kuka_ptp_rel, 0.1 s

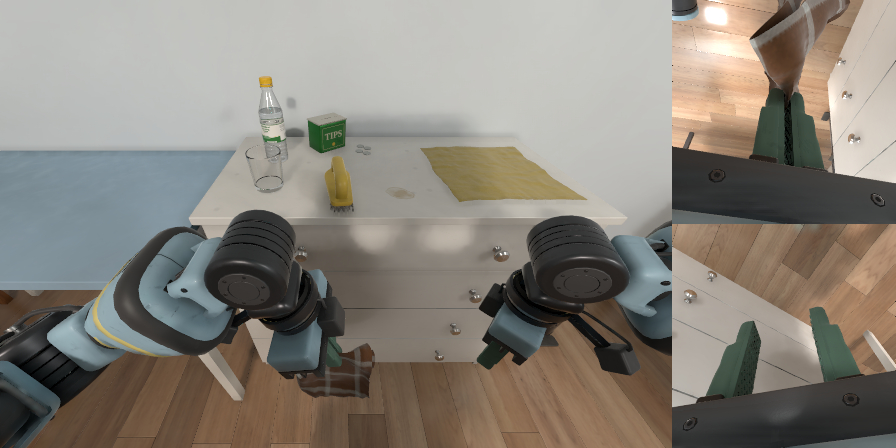R joints 115 59 -84 128 85 -91 22, 419 -248 782, -1 1 -100, -72 70 1, 40. L joints 94 21 -59 123 75 -100 -3, 393 5 818, -2 -34 -94, 100 -6 0, 3. Torso joints 281. Base. Head 0 40. Camera 236 0 1191, 77 0 -64, 0 -100 0

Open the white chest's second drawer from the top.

R: PTP_REL {A1 -0.68, A2 0.09, A3 1.26, A4 0.42, A5 -0.29, A6 -0.57, A7 0.19}
L: PTP_REL {A1 0.42, A2 -0.02, A3 0.00, A4 0.36, A5 -0.02, A6 -0.10, A7 0.32}
L: GRIP(0.0)
SET_torso({t1 -9.7})
